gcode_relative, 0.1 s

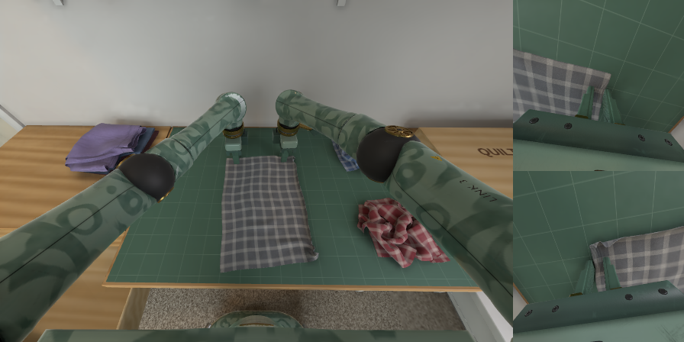R 632 -97 813, 0 0 -100, -100 -5 0, 18. L 623 73 814, 1 0 -100, 100 5 1, 17. Base. Head 0 52. Camera 159 0 1324, 62 0 -78, 0 -100 0

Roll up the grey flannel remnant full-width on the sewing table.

T1 G91 G1 X-0.9 Y-0.4 Z0.0 A0.0 B0.0 C0.0 S16.5
T2 G91 G1 X-1.0 Y-0.2 Z0.0 A0.0 B0.0 C0.0 S15.5
